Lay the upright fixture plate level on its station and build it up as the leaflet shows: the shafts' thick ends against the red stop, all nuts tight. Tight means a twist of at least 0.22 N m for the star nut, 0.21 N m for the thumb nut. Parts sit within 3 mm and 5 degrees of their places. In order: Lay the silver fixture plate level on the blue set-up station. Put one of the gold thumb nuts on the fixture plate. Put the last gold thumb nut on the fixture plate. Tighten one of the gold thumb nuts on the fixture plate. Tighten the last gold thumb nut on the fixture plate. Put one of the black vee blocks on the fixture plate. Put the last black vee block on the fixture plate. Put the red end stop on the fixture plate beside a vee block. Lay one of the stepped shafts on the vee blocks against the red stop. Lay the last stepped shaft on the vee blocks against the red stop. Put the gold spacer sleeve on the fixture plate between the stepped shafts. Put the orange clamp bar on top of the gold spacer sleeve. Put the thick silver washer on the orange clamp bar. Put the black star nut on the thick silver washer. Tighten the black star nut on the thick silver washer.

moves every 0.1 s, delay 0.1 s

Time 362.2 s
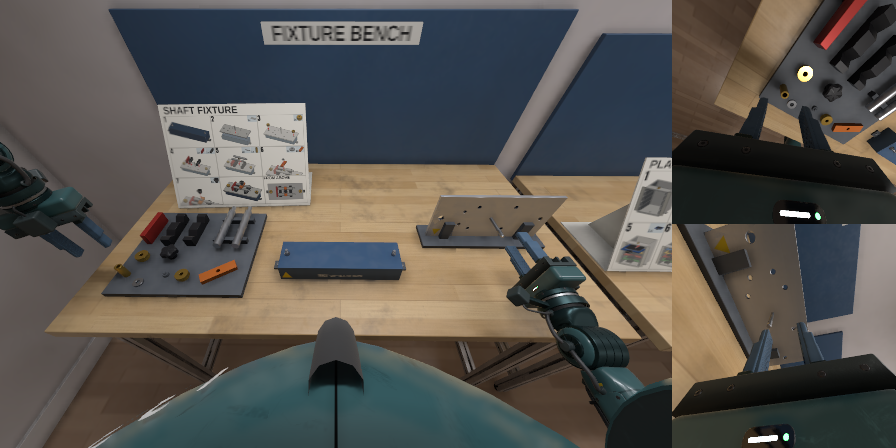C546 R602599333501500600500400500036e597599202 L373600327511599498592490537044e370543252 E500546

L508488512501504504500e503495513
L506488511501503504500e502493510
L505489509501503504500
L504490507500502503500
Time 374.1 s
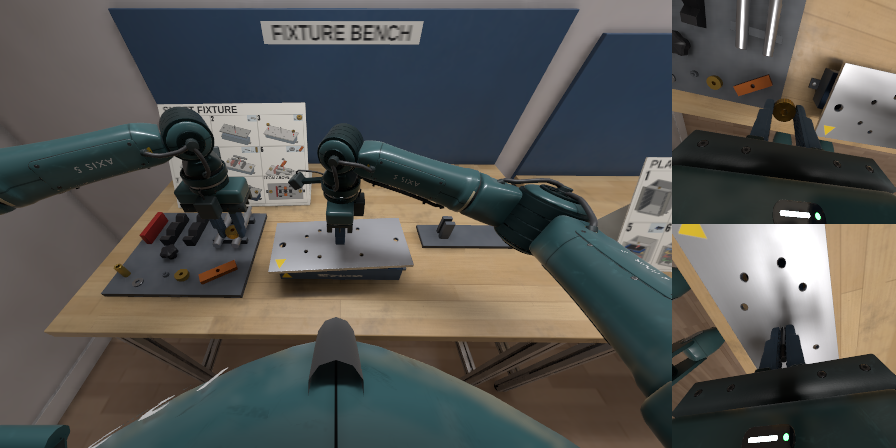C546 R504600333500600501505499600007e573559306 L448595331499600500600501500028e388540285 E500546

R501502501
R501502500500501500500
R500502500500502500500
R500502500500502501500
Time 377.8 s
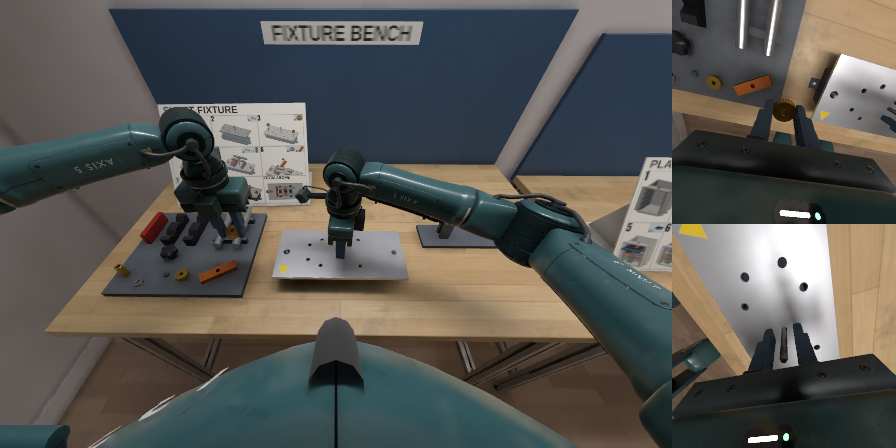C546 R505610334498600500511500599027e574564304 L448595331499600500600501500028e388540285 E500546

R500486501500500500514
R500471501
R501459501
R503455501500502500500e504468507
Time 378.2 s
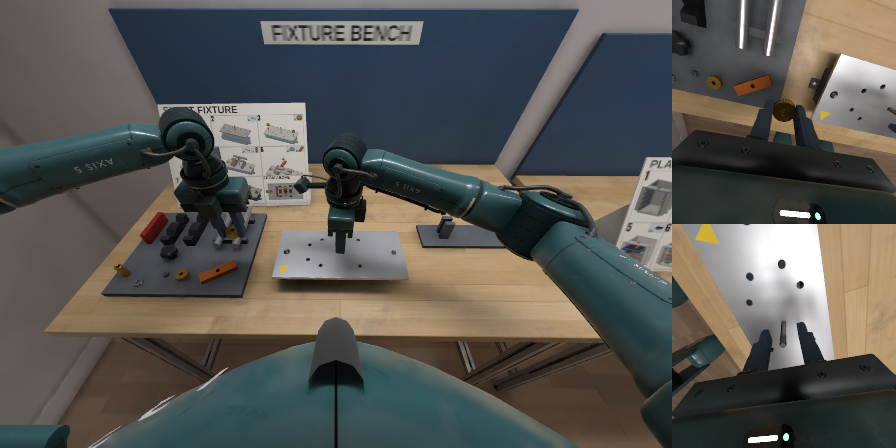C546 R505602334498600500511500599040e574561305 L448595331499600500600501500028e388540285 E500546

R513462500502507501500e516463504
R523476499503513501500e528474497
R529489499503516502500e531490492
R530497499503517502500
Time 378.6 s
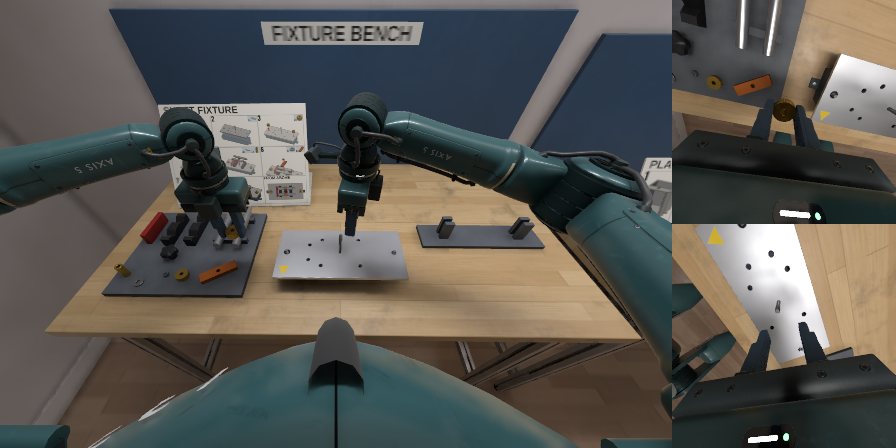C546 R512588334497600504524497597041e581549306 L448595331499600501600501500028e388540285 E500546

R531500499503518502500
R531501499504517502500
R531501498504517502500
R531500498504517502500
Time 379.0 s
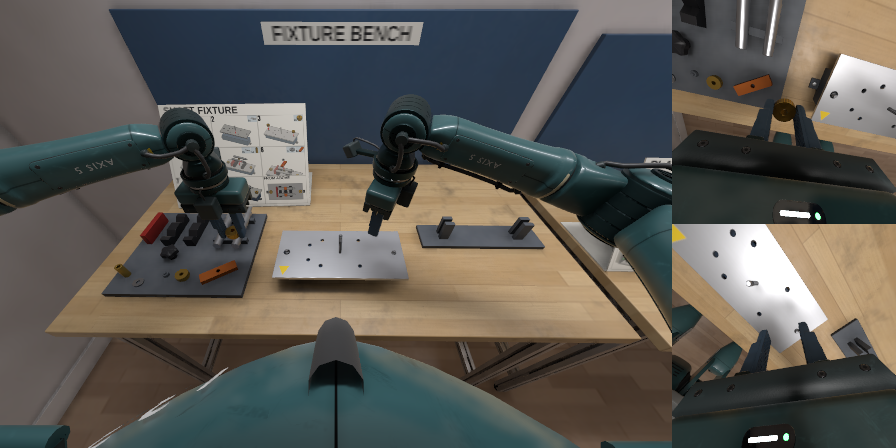C546 R524588334495599510545494589041e594549301 L448595331499600500600501500028e388540285 E500546

R532500499503517502500
R532501499503517502500 L502499500
R531501499504518502500 L511499500500503500500
R531500499504518502500 L522499500500506500500
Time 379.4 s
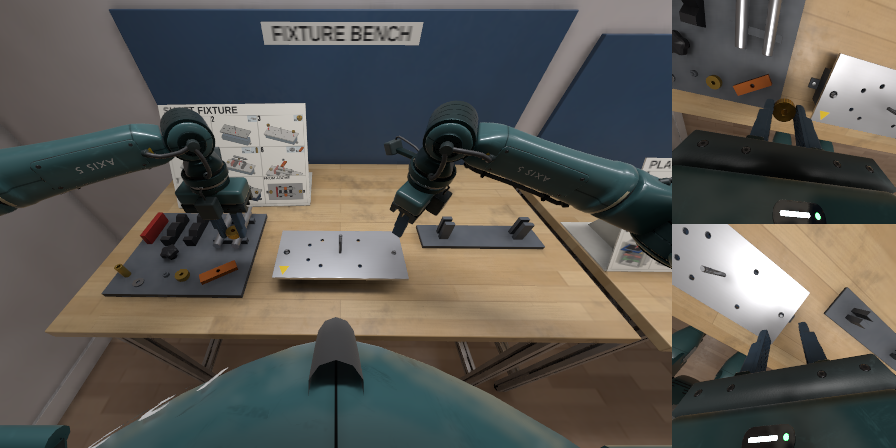C546 R539588333495598517570491571041e607550293 L449595331499600500600501499028e388540285 E500546

R532500498503517502500 L535499500500508500500
R532500499504517501500 L545499500500510500500
R532500499504517501500 L550499500500512500500
R532500498504517502500 L552500500500513500500
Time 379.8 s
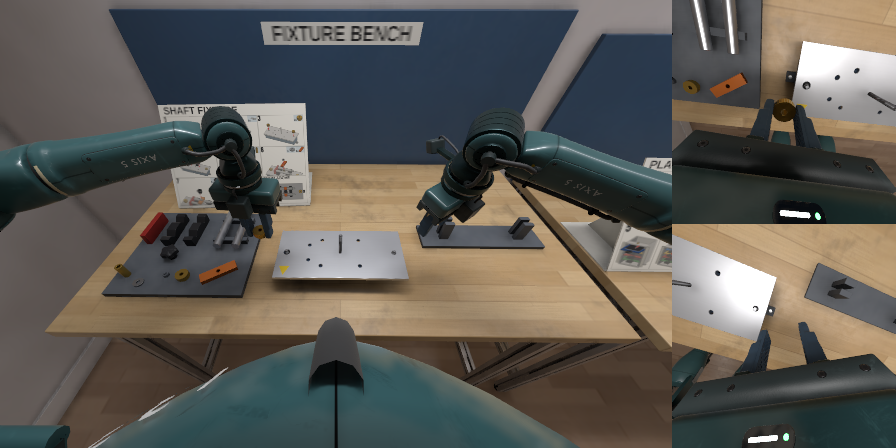C546 R553588332498597524586489550041e617550283 L465595331499600500599501486028e397541293 E500546

R532501498504517502500 L552500500500513500500
R532500499504517502500 L552500500500513500500
R532500499503517502500 L552499500500513499500
R532500498503518502500 L552499500501512499500
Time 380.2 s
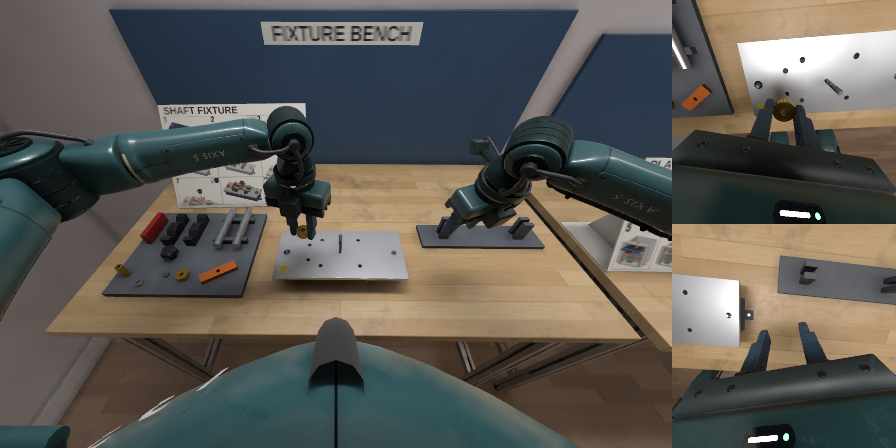C546 R565588332501596530595490528041e625549273 L485595331499600500595501469028e415541304 E500546

R532500498504518502500 L552499500501512499500
R532500498504517502500 L552500500500513500500
R532500498504517502500 L552500501500513500500
R532501498504517502500 L552500501500512499500
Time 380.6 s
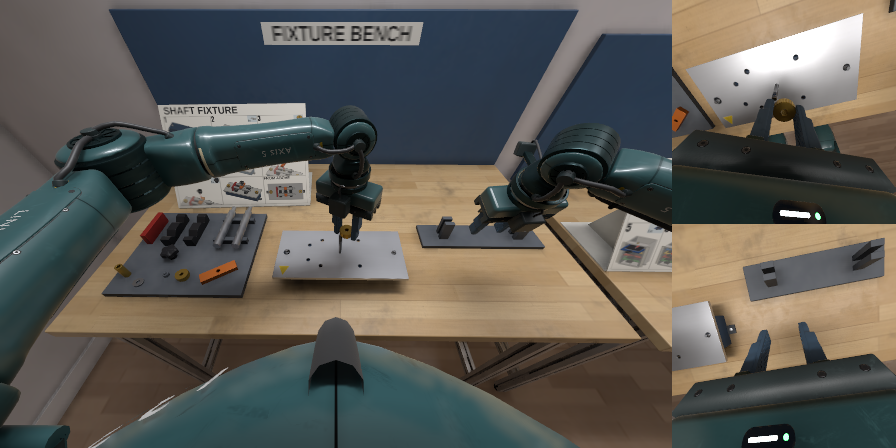C546 R581588331507594534600493498041e631547262 L511595331499600500586501449028e436541309 E500546

R532500498504517502500 L549504500500511499500
R532500498504517501500 L544510500501511499500
R529500498503515501500 L534517500501508500500
R525500498503513501500 L522521501501505500500
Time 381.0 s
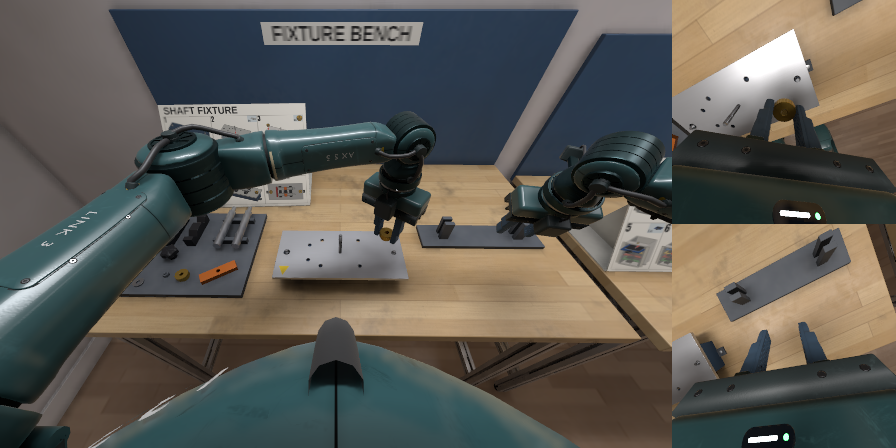C546 R595589330513592537596497473041e634545252 L531597330500600500576500435028e457542309 E500546

R518500499502510501500 L511519501500503499500
R513500499501507501500 L504514501
R507500500501504501500 L501508501
R504500500501502500500 L500504500
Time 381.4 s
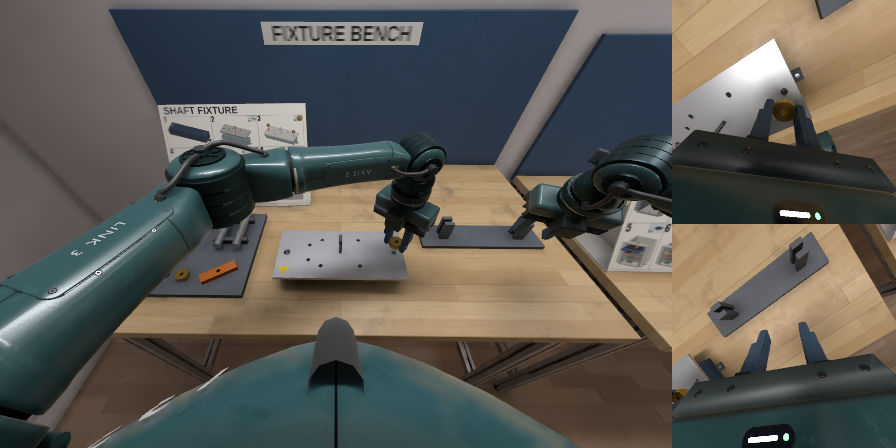C546 R602589329517591538592500460041e635543247 L536605331500600500574500433028e464546307 E500546

R501500500500501500500
hold
R500500500
hold
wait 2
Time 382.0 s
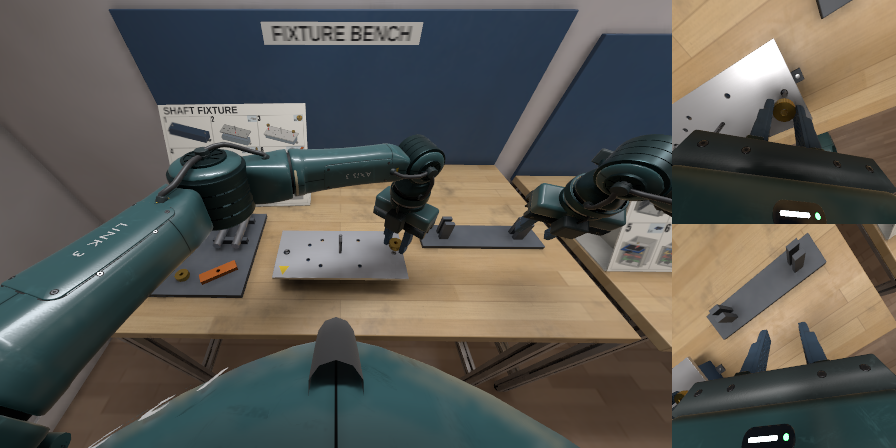C546 R603589329517591538591500459041e635543246 L536605331500600500574500433028e464546307 E500546

hold
hold
L501499500
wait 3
L500501501
L501503502
L501505502
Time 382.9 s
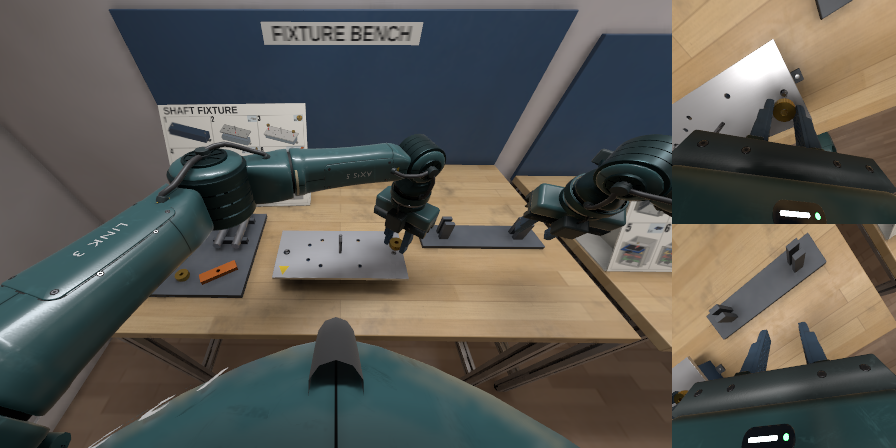C546 R603589329517591538591500459041e635543246 L536605331500600500574500433028e464546307 E500546

L501505501
L501504501
L501504502501500500500
L501504502
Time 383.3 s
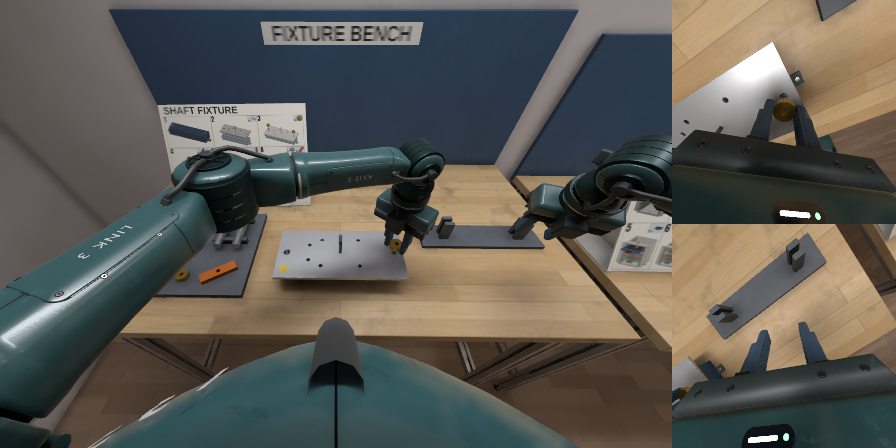C546 R603589329517591538591500459041e635543246 L537607331500600500574500433028e465547307 E500546

L501505502
L501505502
L501505501
L501505500
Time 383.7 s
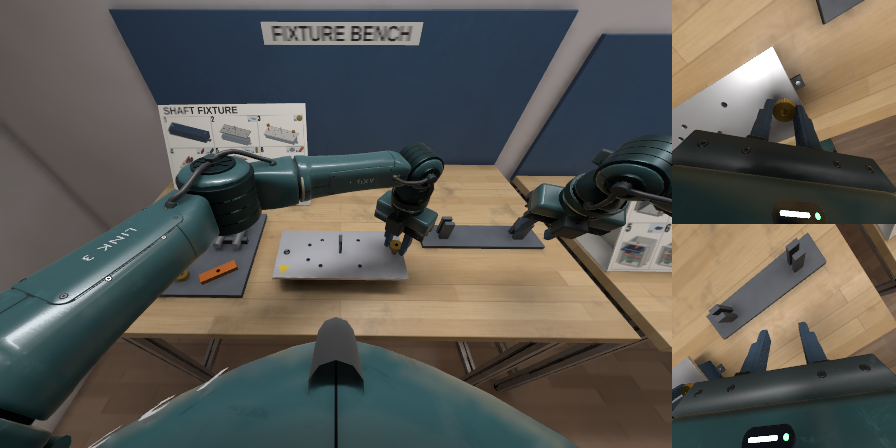C546 R603589329517591538591500459041e635543246 L537609332500600501574500433028e466548306 E500546

L500505500
L500504500
L500504500
L500500500
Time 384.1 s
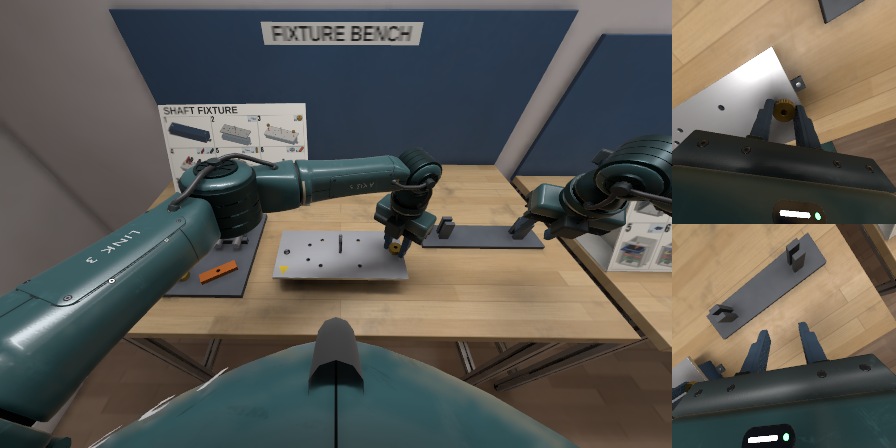C546 R603589329517591538591500459041e636543247 L537611332500600501574500433028e466549306 E500546

hold
hold
hold
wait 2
L501500500500524501500
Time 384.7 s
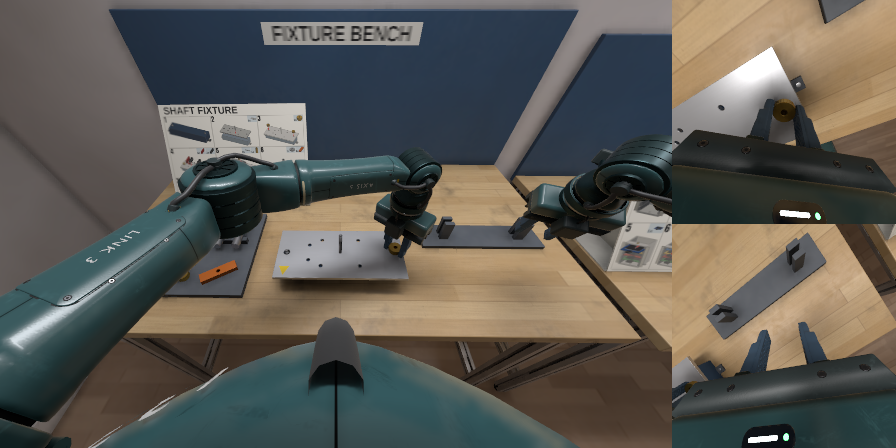C546 R603589329517591538591500459041e635543247 L537611332500600501574500433028e466549306 E500546

L501500501500548501500
L501500500500556501500
L501500500501557500500
L501500500501557500500
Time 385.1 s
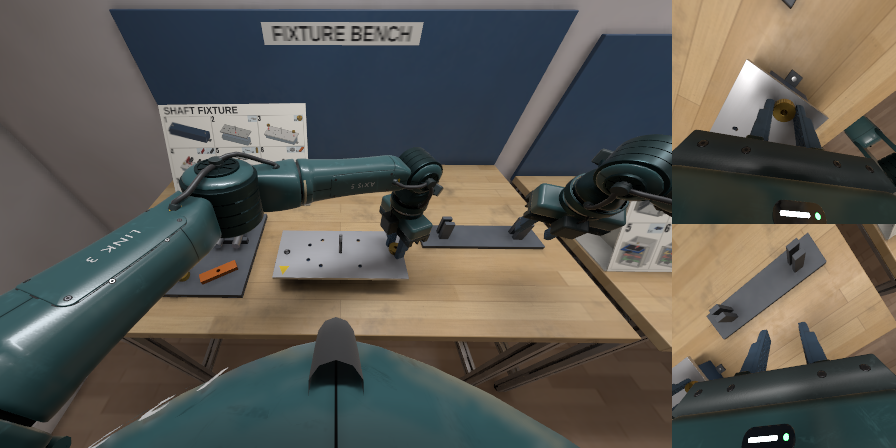C546 R603589329517591538591500459041e636543247 L537611332500600501528501404028e467549306 E500546

L501500500500557500500
L501500500500557500500
L501500500501557500500
L501500499501557500500
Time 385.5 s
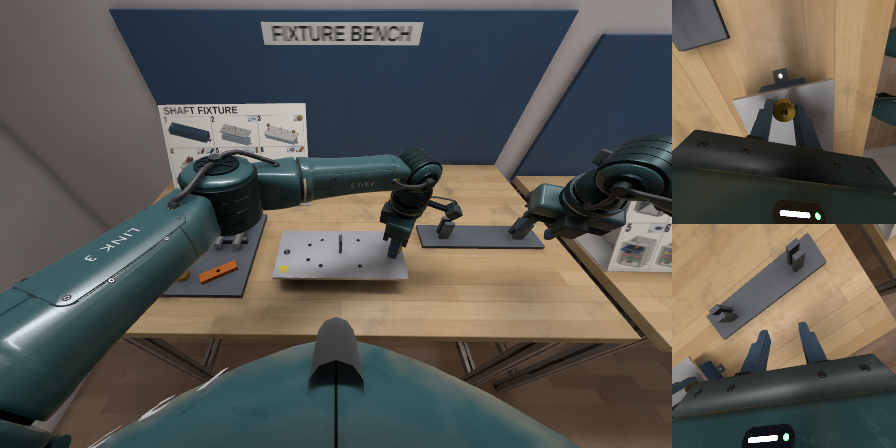C546 R603589329517591538591500459041e635543247 L537611333500600501446500416028e466548306 E500546

L501500499500557501500
L501500499500556501500
L501500499500556500500
L501500499500557500500
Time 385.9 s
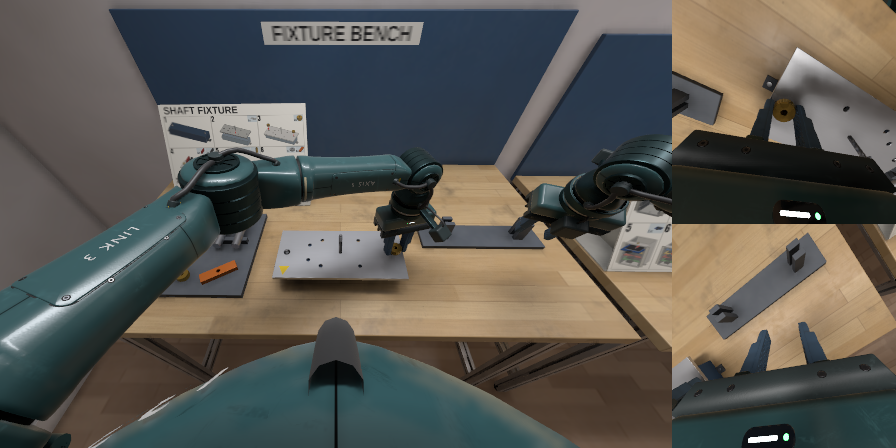C546 R603589329517591538591500459041e636543246 L537611333500600501401500485028e467547306 E500546

L501500499500557501500
L500500499500557501500
L500500499500553501500
L500500499500533501500
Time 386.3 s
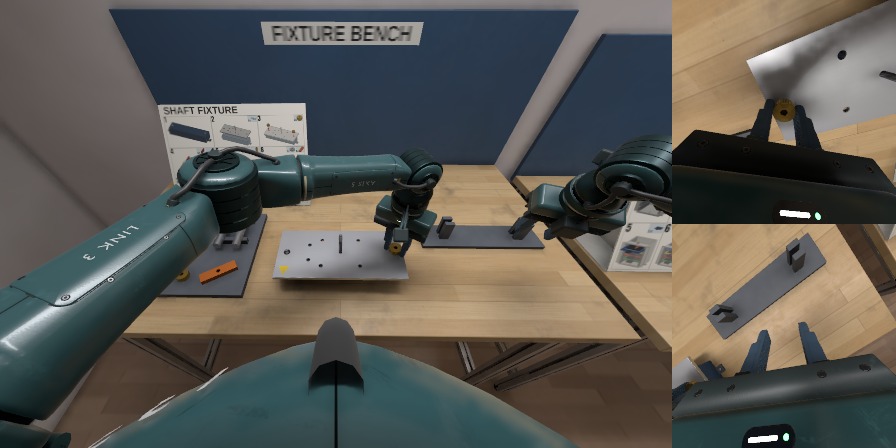C546 R603589329517591538591500459041e636543246 L537612333500600501417500556028e467547306 E500546

L500500499500512500500
hold
hold
L500500499500500500515
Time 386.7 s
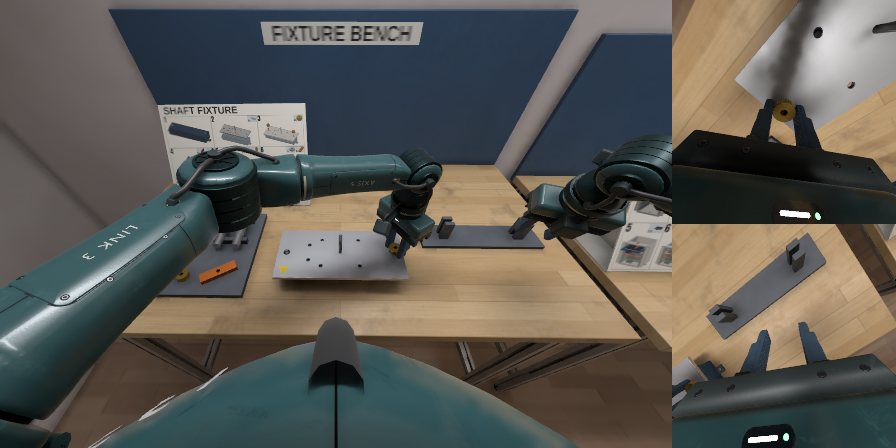C546 R603589329517591538591500459041e635543246 L537612332500600501446499584028e466546306 E500546

L500500499500500500510
hold
hold
hold
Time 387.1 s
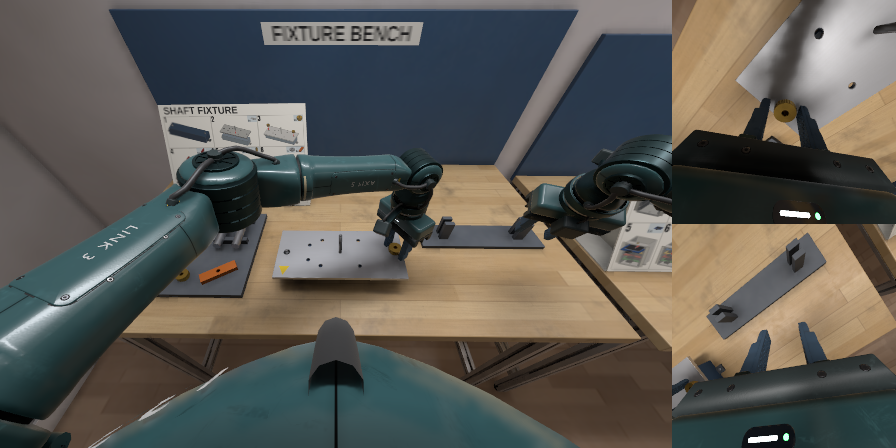C546 R603589329517591538591500459041e635543246 L537612332500600501446499584038e467546306 E500546

hold
L499487500
L496473500500497500506
L487463499500484500500
R498500500500499500505 L476462498500470500500
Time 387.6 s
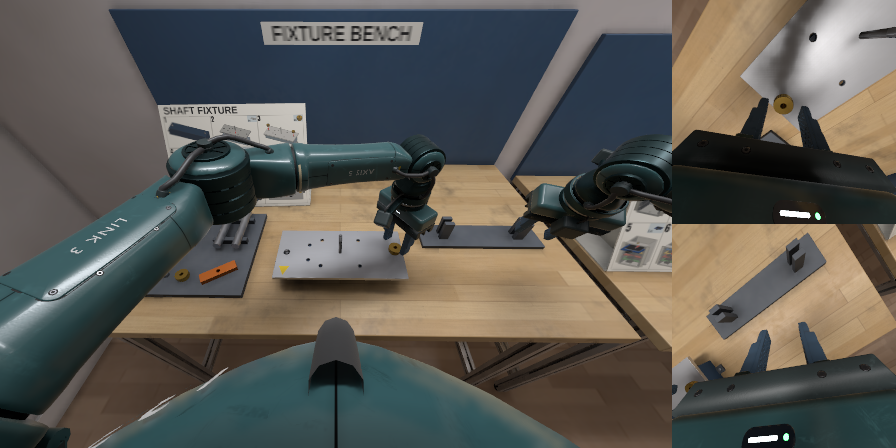C546 R603589329517591538591500459041e635543247 L536604332500600501442499582044e465543307 E500546

R486501501498496500500 L464471497500464500500
R472503502495493501497 L454483496500463500500
R460504503492490501500 L449493497499462500500
R453504503491487501500 L448498497499462500500
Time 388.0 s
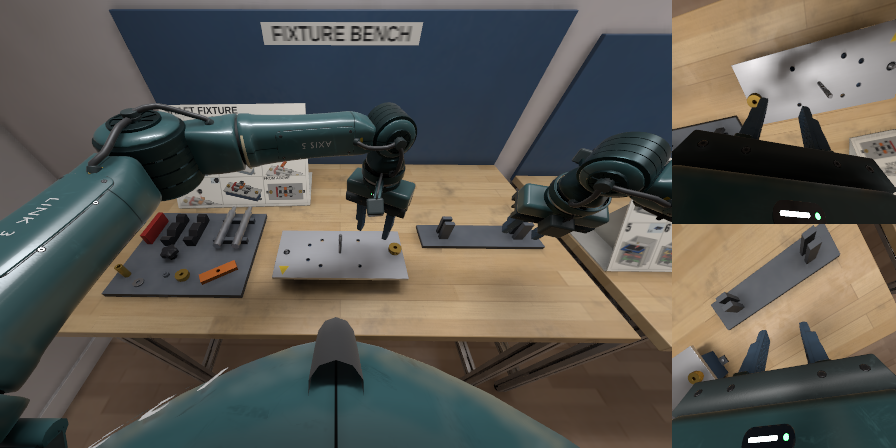C546 R595590330514593534594499466042e634545251 L519593331500600502409499541044e449536310 E500546

R449504503490486501500 L448500496499462500500
R449504503490486502500 L448501495499463501500
R448505503490486502500 L448501496499463501500
R449505502491486501500e473507540 L448500496500462500500
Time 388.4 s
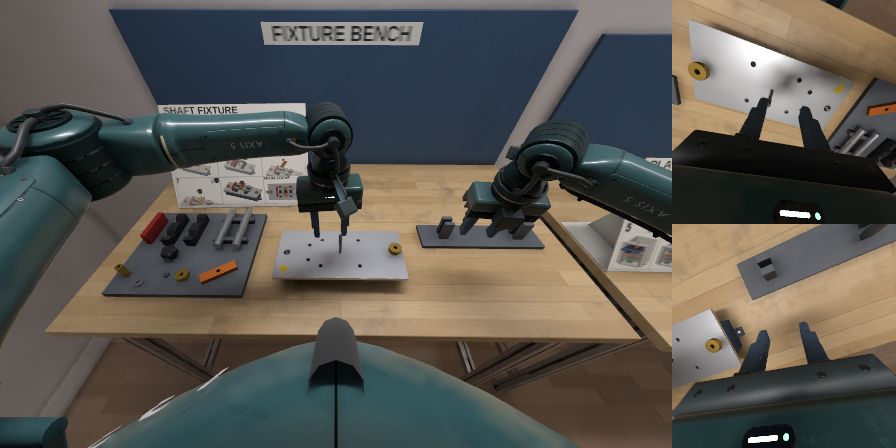C546 R573591331506597522599497487042e627551268 L497593329500600501401500485044e427535308 E500546

R449504503491486501500 L448500496500462500500
R449504503490486502500 L449500496500463500500
R451505502490486502500 L449500496500463500500
R456506502492487502500 L449500496500463500500
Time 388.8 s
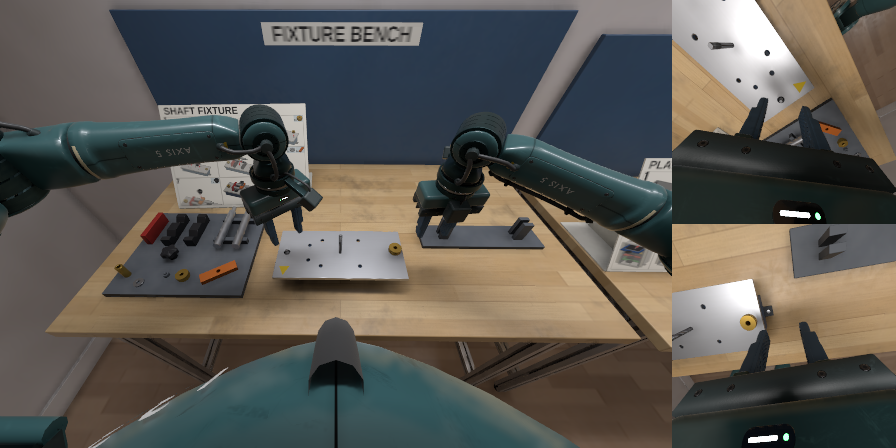C546 R550594333500600508600499508042e614554286 L474593328500600502425501434044e407535300 E500546

R466511501494491501500 L449500496499462500500
R478517501496494501500 L449500496499462500500
R489517500 L449500496500463500500
R497513500 L450501496500463500500
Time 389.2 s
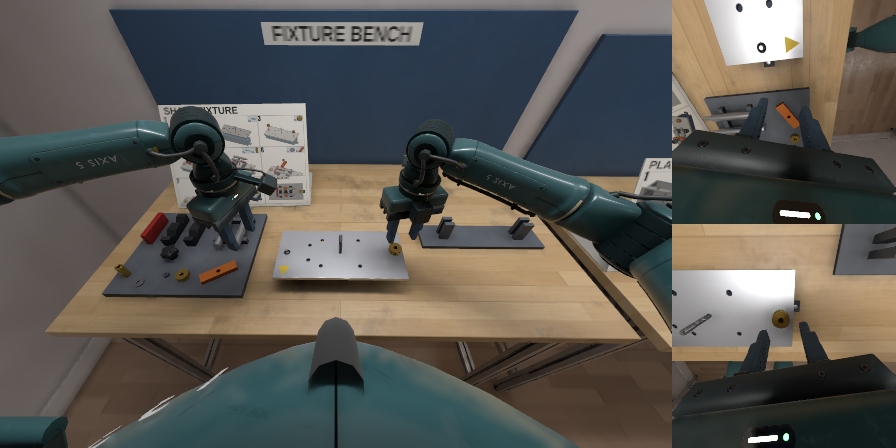C546 R538598333499600500598501520042e602557295 L455593326500600501466501406044e390536287 E500546

R500507500 L451506496500463500500
R500504500500500500500 L451513497500463501500
L455522497500463501500
L459528497500463500500
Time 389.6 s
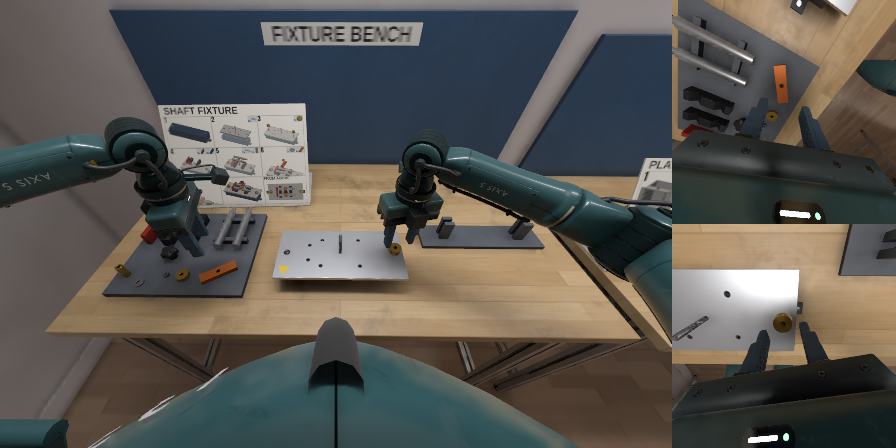C546 R537602333499600499598502521042e601559295 L430597325499600501528501404044e378538272 E500546

L464533497500463500500
L469534498500463500500
L476531499501463500500
L482526499501463500500e497503493
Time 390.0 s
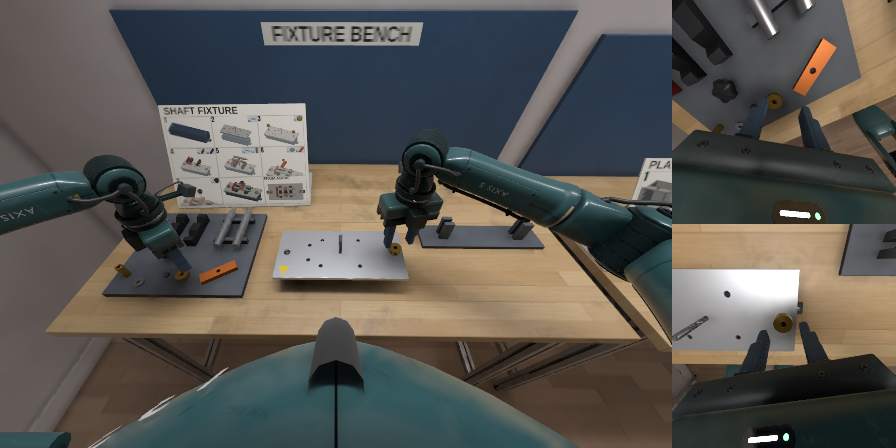C546 R537602333499600499598502521042e601559295 L417609324499600500570501429044e373542263 E500546

L489519499501463500500e499501497
L495513500501462500500
L499508500500462500500
L500503500500463500500
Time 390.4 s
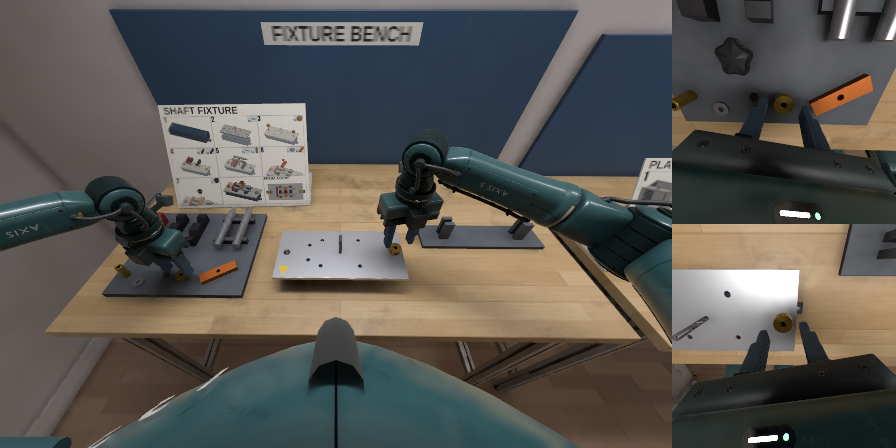C546 R537602333499600499598502521042e601559295 L411618323499600501597502478044e373544261 E500546

L500500500500463500500
L500499500500463500500
L500499500501463499500
L500500500501465499500
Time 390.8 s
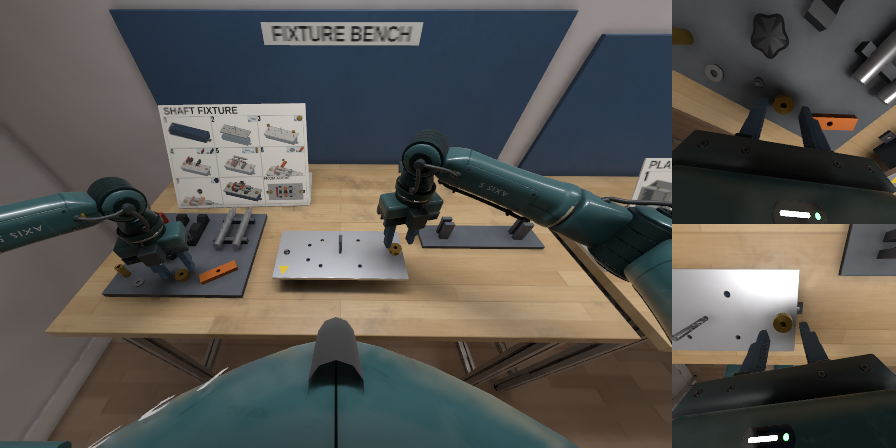C546 R537602333499600499598501521042e601559295 L411619323499600501592501539044e373545261 E500546

L500500500500478500500
hold
L501500500500499500500
hold
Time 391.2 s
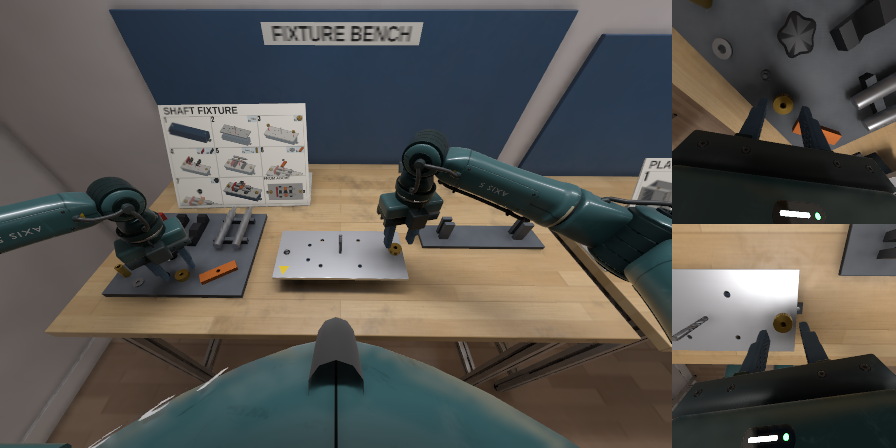C546 R537602333499600499598502521042e601559295 L411619323499600501578501562044e373545261 E500546

hold
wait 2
R499509500501499499500 L500506500
R498517501502499499500 L499511499
R499520501502500499500 L499512499
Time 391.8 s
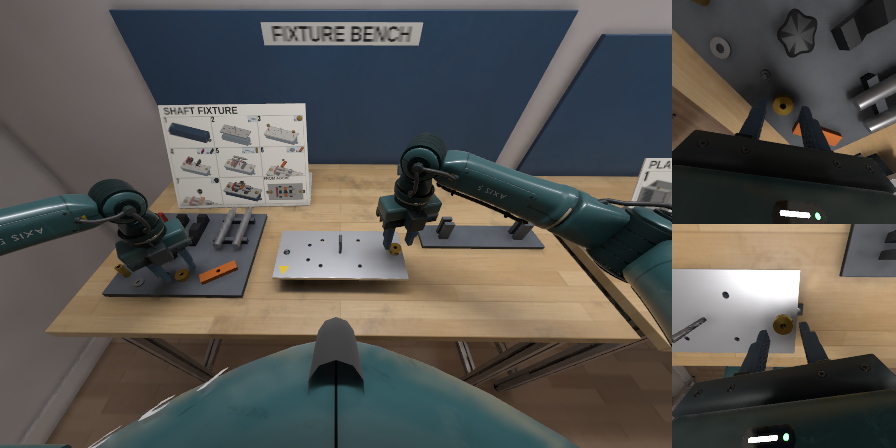C546 R537605333500600500598500522042e601560295 L411621323499600501578500562044e373545261 E500546

R500516500 L500510500
R500509500 L500506500
R500503500
hold
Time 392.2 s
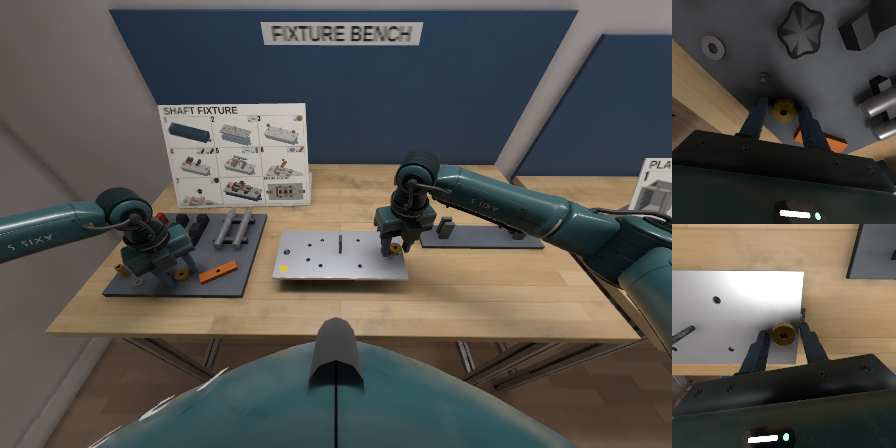C546 R537610333500600502598500522042e601562294 L411624323499600501578500562044e373546261 E500546

R500500500500500500460 L500500500500500500460
R500500500500500500460 L500500500500500500460
R500500500500500500460 L500500500500500500462
R500500500500500500467
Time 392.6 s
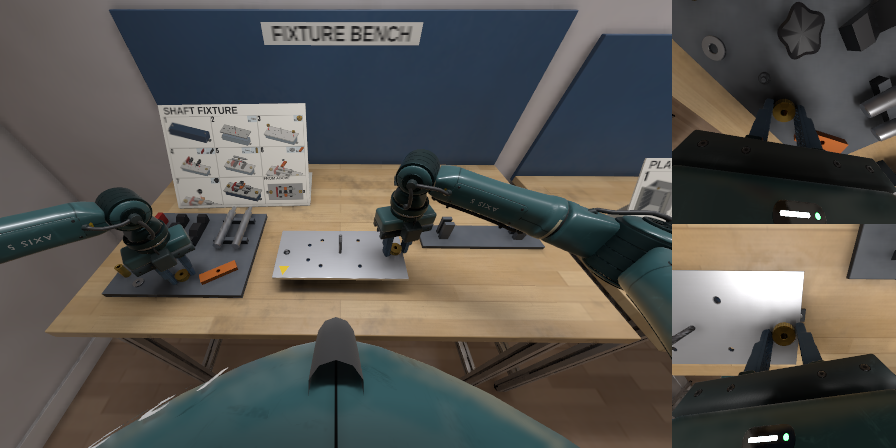C546 R537610333500600502598500522030e601562294 L411624323499600501578500562029e373546261 E500546

hold
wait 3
L501490500500499500500e500494501
L505479501
L514470502500497500500
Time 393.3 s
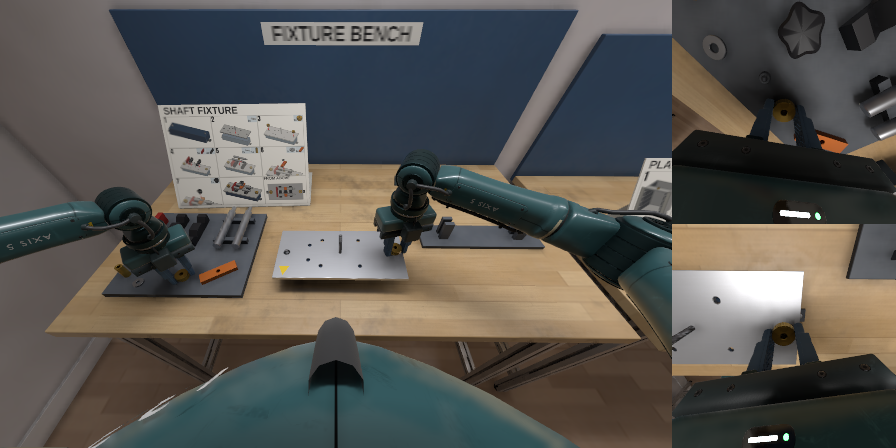C546 R537610333500600502598499522029e601562294 L411623323499600501578500563029e373545261 E500546

L523466504499494500500
L532468506499492500500
L540475507500490499500
L545486508500489499500
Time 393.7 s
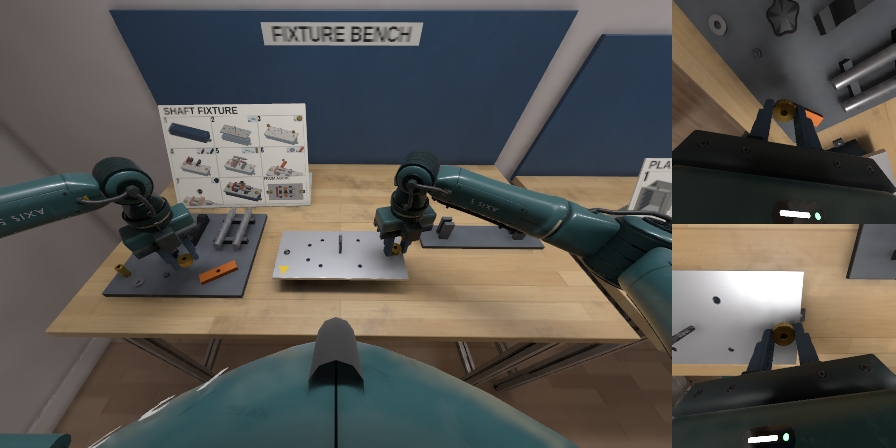C546 R537610333500600502598500522029e601562294 L420609325499600500572501569029e375543266 E500546

L548494508500489500500e520497534
Re501499500 L548499508500488500500e524499535
L548499508500488499500e525502532
L548500508500488499500e529504532
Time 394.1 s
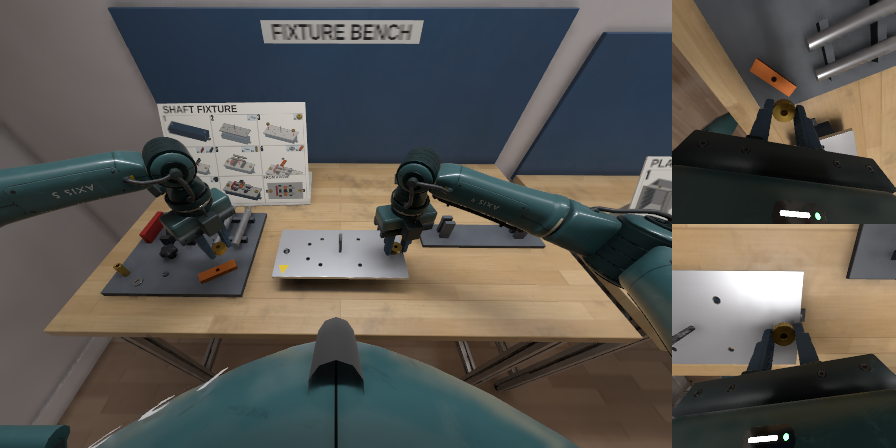C546 R537609333500600502598500522029e601562294 L438604328499600501561500579029e383541280 E500546

L548500508500488500500e531502531
L547500508500488500500
L543500508500489499500
L536500506500491499500
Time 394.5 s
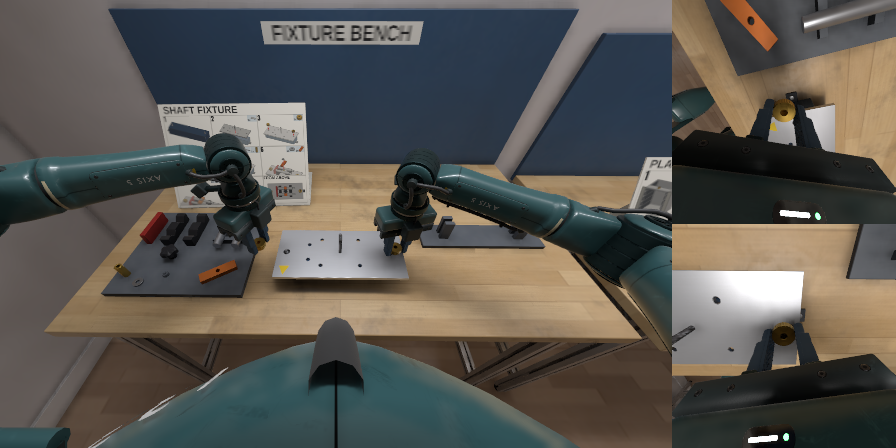C546 R537610333500600502598500522029e601562294 L462605331499600500544500590029e397543293 E500546

L528502504501493499500
L517505503501496500500
L507507502500498500500
L502506501
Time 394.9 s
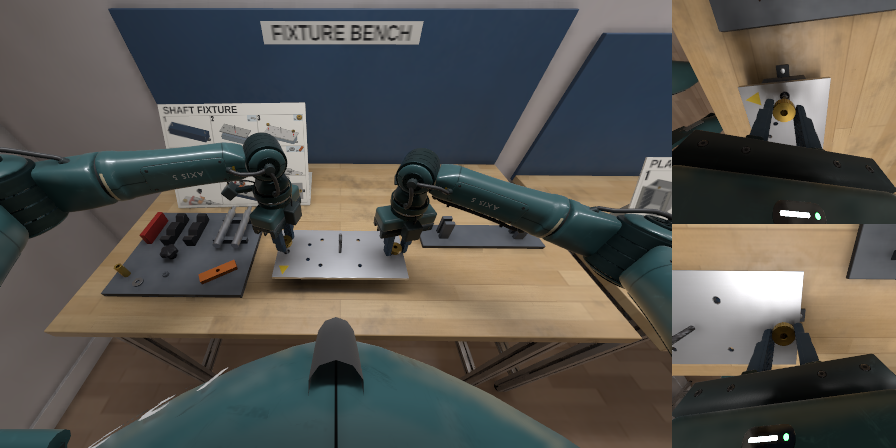C546 R537610333500600502598500522029e601562294 L474606333500600501534499594029e406544300 E500546

hold
L500501500
hold
hold
hold
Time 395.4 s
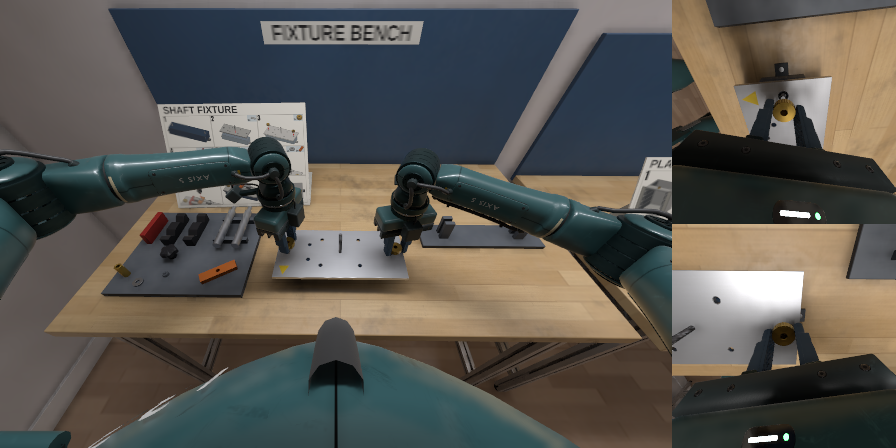C546 R537610333500600502598500522029e601562294 L475608334500600501533500594029e407545300 E500546

hold
L499501499
L498502500
L497503500
L496504500
L496504500
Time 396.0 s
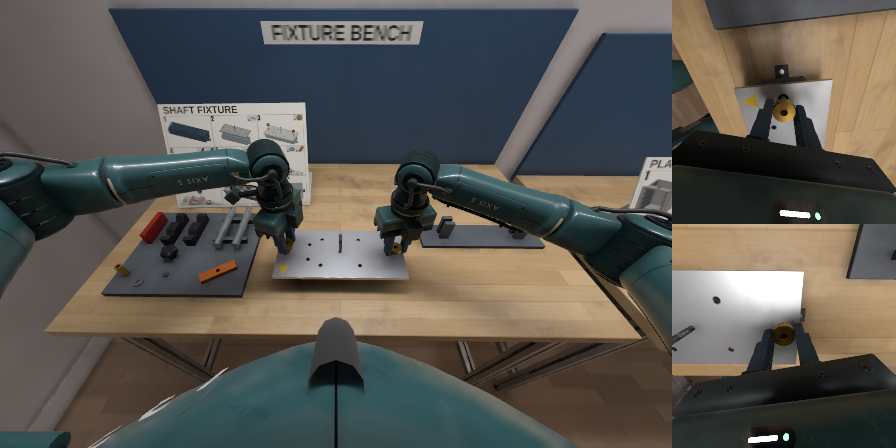C546 R537610333500600502598500522029e601562294 L474609334500600501533500594029e407545300 E500546

L497504500
L498504500
L499505500
L500505500
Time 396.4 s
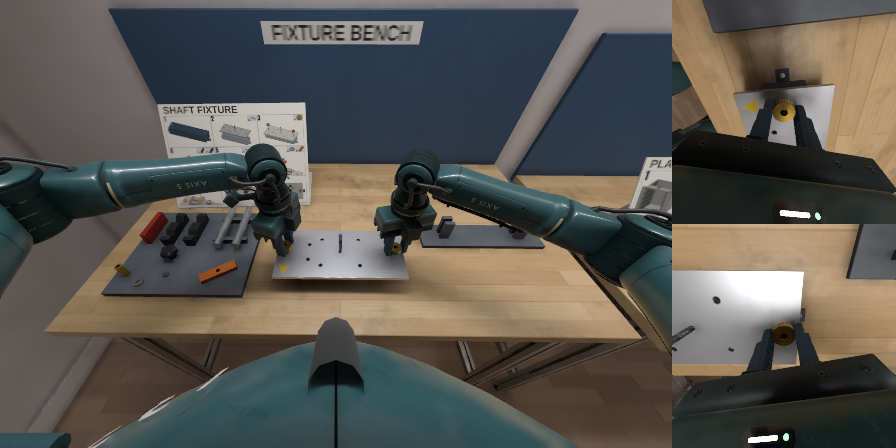C546 R537610333500600502598500522029e601562294 L473611334500600500533500594029e406546299 E500546

L500505500
L500500500
hold
hold
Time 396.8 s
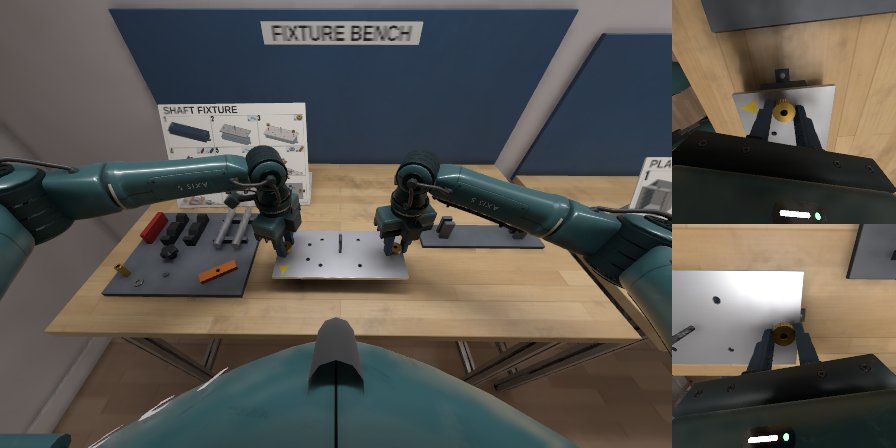C546 R537610333500600501598500522029e601562294 L473611334500600500533500594029e406547299 E500546

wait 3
R500500500500522500500 L500500500500525500500
R500500500500544500500 L500500500500549501500
R500500500500552500500 L500500500500557501500
R500500500500552501500 L500500501500558500500
